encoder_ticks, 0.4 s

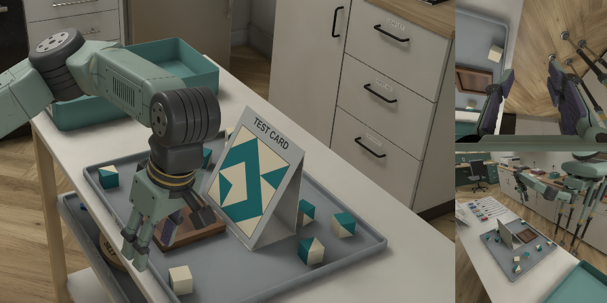R joints -14 111 78 96 62 112 -17, 589 -247 204, -11 22 -97, -94 -34 3, 52. Torso joints 618. Base. Camera 334 -933 828, 40 74 -53, 89 -46 4
1887,3309,2933,3140,2752,3328,1855,52,618,0,0,2048

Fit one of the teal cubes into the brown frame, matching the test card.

1877,3325,2992,3186,2835,3317,2178,52,619,0,0,2048
